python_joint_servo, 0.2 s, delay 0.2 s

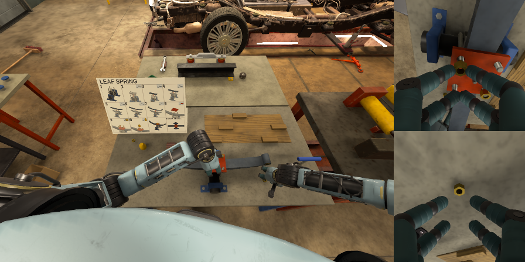R joints 64 56 -121 103 31 -46 10, 389 -288 51, 28 -8 -96, 28 96 0, 26, tips 18 -21 131, 19 21 131, -19 20 131, -19 -20 131. L joints 11 14 -49 113 -157 93 77, 343 -13 173, 10 -26 -96, 93 36 -1, 11, tips 18 15 130, 19 -12 131, -19 -5 128, -19 7 128. Torso joints 892. Base. Head 12 57. Camera 121 13 775, 53 11 -84, 20 -98 0
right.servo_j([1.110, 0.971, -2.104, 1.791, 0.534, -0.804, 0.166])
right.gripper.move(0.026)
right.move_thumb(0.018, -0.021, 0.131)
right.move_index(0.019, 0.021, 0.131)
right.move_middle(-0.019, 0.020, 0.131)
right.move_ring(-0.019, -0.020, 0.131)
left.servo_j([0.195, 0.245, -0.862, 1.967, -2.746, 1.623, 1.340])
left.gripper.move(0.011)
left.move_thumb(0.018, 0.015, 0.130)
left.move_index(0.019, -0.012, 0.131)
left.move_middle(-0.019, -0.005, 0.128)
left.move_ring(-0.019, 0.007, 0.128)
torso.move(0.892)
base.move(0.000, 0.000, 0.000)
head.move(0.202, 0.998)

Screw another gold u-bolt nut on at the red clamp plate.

right.servo_j([1.110, 0.972, -2.104, 1.791, 0.535, -0.804, 0.166])
left.servo_j([0.267, 0.307, -0.928, 1.926, -2.634, 1.553, 1.285])
left.gripper.move(0.000)
left.move_thumb(0.018, 0.007, 0.127)
left.move_index(0.019, 0.000, 0.125)
left.move_middle(-0.019, 0.000, 0.126)
left.move_ring(-0.019, 0.002, 0.126)
head.move(0.199, 0.998)
